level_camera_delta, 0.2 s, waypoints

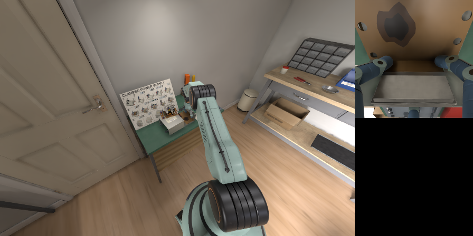R 118 730 751, 20 97 13, -9 -11 99, 74, tips 0 -45 146, 40 22 147, -39 22 146. Base. Camera 769, 0 73 68, 100 0 0

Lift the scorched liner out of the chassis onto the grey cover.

R493498495500500500499t500502500i500500500m499500500 B500500500
